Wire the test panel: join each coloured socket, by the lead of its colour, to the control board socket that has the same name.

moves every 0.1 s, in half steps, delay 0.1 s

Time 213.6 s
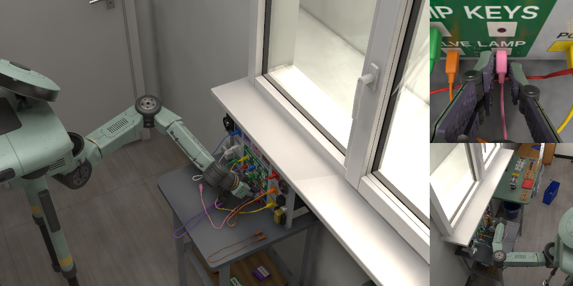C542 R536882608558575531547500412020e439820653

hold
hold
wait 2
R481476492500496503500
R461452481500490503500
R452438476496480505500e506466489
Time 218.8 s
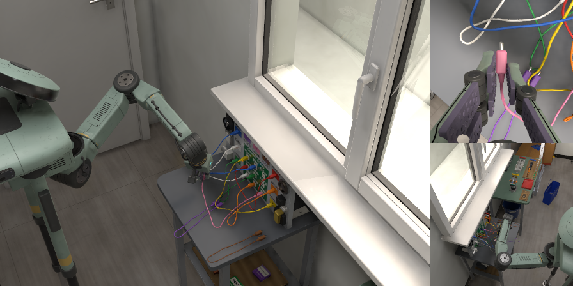C542 R491859612514592537593500464011e424796658

R528442492507538495500
R532446496507538495500
R537448497507540495500e490482497
R545452499507540495500e496496502
R552456499505538494500e506524508
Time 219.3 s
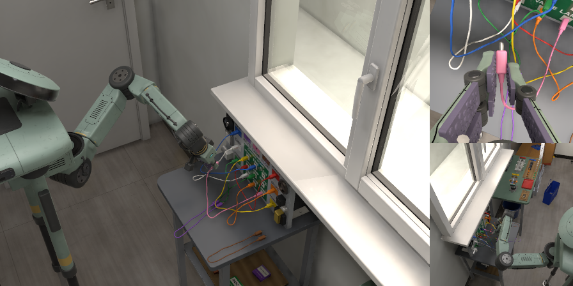C542 R499844611530589535575500434011e421791658

R561464504505538494500e512534507
R569468508505538494500e510522503
R574476514505532494500e511514499
R577486520502526494500e513512497
R572500526501516496500
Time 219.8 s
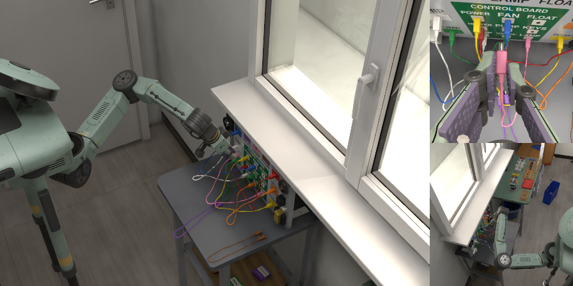C542 R516836613544586527551501414011e424796659

R558504527
R533506517
hold
hold
hold
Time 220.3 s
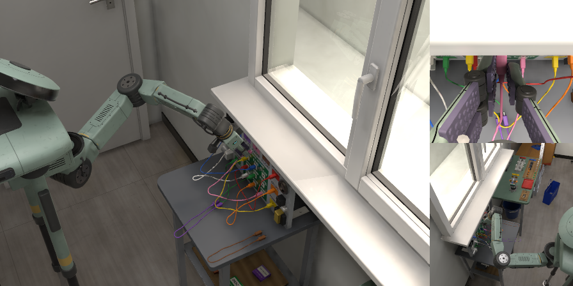C542 R526837617546585525547500412011e428799657

hold
hold
R498500499
hold
hold
